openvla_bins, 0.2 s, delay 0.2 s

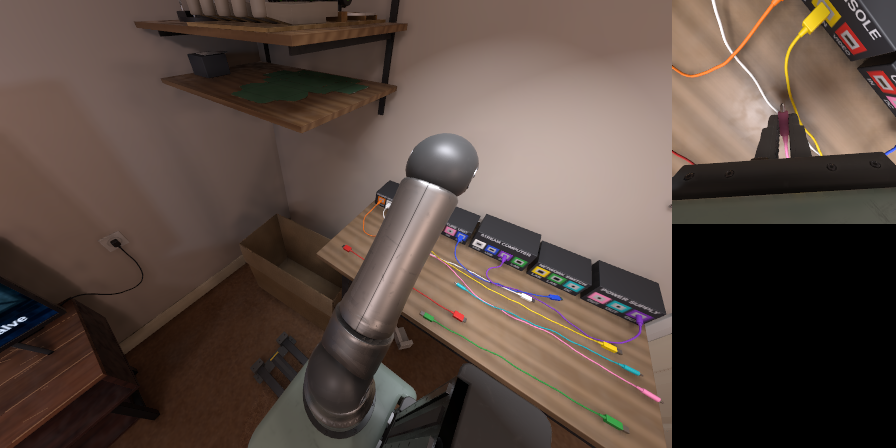R 308 29 850, -4 59 81, 98 -15 15, 11. Base. Camera 684, 0 -71 -70

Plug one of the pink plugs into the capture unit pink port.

154 131 126 128 167 164 0 128 128 128
